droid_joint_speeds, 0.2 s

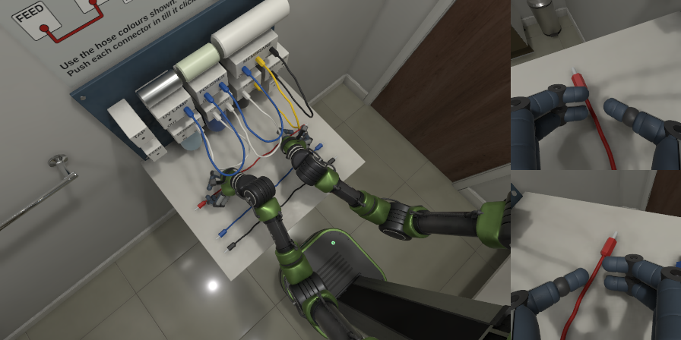R joints -24 10 102 -38 -58 163, 635 -156 41, 42 -63 -65, -88 -47 -11, 14, tips 0 -16 129, 12 15 131, -12 16 130. L joints -12 14 100 -24 -63 146, 661 237 40, 31 66 -68, 88 -48 -6, 15, tips 0 17 129, 12 -16 131, -12 -15 130. Torso joints 557. Base. Camera 417 254 991, 20 -20 -96, -65 -76 2

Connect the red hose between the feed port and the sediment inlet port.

[0.09, 0.11, -0.08, 0.18, -0.22, -0.21, 0.89, 0.000, 0.000, 0.000, 0.000, 0.000, 0.000, 0.000, 0.000, 0.000, 0.10, 0.11, -0.16, 0.07, -0.21, -0.19, 0.88, 0.000, 0.000, 0.000, 0.000, 0.000, 0.000, 0.000, 0.000, 0.000, 0.000, 0.000, 0.000, 0.00]
